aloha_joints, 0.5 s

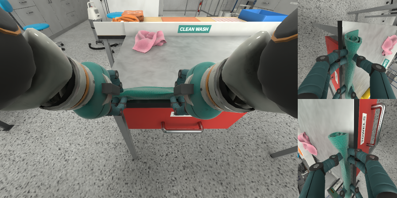R joints 99 35 -121 133 23 -77 -39, 379 -77 836, 63 10 -77, -77 0 -64, 8, tips 0 -18 145, 12 7 146, -12 7 145. L joints 99 37 -121 133 23 -75 -41, 378 79 833, 61 -11 -78, 79 0 62, 8, tips 0 19 145, 12 -6 146, -12 -6 145. Torso joints 483. Base. Head 0 48. Camera 187 0 1036, 67 0 -74, 0 -100 0
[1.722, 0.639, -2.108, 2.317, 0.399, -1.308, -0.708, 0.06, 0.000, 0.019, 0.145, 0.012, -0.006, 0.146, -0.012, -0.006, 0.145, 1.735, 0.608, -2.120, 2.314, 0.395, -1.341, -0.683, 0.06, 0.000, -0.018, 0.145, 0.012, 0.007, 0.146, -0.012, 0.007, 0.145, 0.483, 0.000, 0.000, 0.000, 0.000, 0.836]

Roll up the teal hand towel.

[1.903, 0.741, -2.091, 2.172, 0.949, -0.837, -1.057, 0.00, 0.000, 0.013, 0.143, 0.012, -0.003, 0.144, -0.012, -0.003, 0.144, 1.922, 0.717, -2.107, 2.168, 0.938, -0.839, -1.029, 0.00, 0.000, -0.012, 0.142, 0.012, 0.002, 0.144, -0.012, 0.004, 0.144, 0.483, 0.000, 0.000, 0.000, -0.001, 0.836]
